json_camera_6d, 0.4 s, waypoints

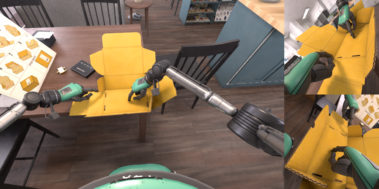R -2 20 663, 13 59 80, -98 -2 18, 0, tips 33 78 95, 29 111 121, 6 40 64, -10 38 58, -22 37 55. L -279 20 649, 22 33 92, -66 74 -11, 0, tips 33 -78 95, 28 -109 122, 5 -40 64, -10 -38 58, -22 -38 54. Base. Head -4 50. Camera 1323, 1 -57 -82
{"right": {"position": [-0.002, 0.020, 0.663], "rotation": [-0.128, 0.809, -0.574, -0.983, -0.024, 0.184], "gripper": 0.000, "thumb": [0.033, 0.078, 0.095], "index": [0.029, 0.111, 0.121], "middle": [0.006, 0.040, 0.064], "ring": [-0.010, 0.038, 0.058], "little": [-0.022, 0.037, 0.055]}, "left": {"position": [-0.279, 0.020, 0.649], "rotation": [0.718, 0.581, -0.382, -0.659, 0.744, -0.108], "gripper": 0.000, "thumb": [0.033, -0.078, 0.095], "index": [0.028, -0.109, 0.122], "middle": [0.005, -0.040, 0.064], "ring": [-0.010, -0.038, 0.058], "little": [-0.022, -0.038, 0.054]}, "base": [0.000, 0.000, 0.000], "head": [-0.071, 0.872]}

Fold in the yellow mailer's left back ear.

{"right": {"position": [0.006, 0.030, 0.674], "rotation": [-0.124, 0.808, -0.576, -0.971, 0.021, 0.238], "gripper": 0.000, "thumb": [0.032, 0.078, 0.094], "index": [0.027, 0.092, 0.126], "middle": [0.006, 0.040, 0.064], "ring": [-0.010, 0.038, 0.058], "little": [-0.021, 0.037, 0.055]}, "left": {"position": [-0.216, 0.017, 0.657], "rotation": [0.816, 0.488, -0.309, -0.558, 0.804, -0.204], "gripper": 0.000, "thumb": [0.033, -0.078, 0.095], "index": [0.030, -0.109, 0.121], "middle": [0.005, -0.040, 0.064], "ring": [-0.010, -0.038, 0.059], "little": [-0.022, -0.038, 0.054]}, "base": [0.000, 0.000, 0.000], "head": [-0.072, 0.871]}
